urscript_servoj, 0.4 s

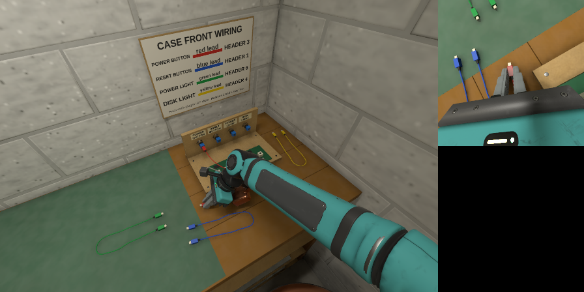R joints -20 -8 121 39 59 94, 524 291 17, 2 57 -82, 100 -5 -1, 11. Camera 161 283 658, 70 -10 -71, -19 -98 -5
servoj([-0.3428, -0.1392, 2.1133, 0.6729, 1.0234, 1.6454])
rq_move(230)

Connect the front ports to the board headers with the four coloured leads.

servoj([-0.3515, -0.1638, 2.0402, 0.5275, 1.0661, 1.5918])
rq_move(255)
